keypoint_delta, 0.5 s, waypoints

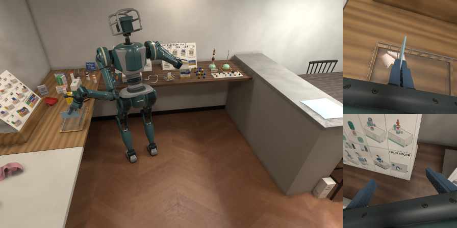R -227 789 2212, -37 76 53, 81 -1 58, 110. L -737 860 1216, -61 78 -9, -16 -1 99, 2. Base. Camera 1776, 0 58 81, 100 -1 0

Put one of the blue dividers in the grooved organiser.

R500500500 L500517500503502496501502505 B499500500
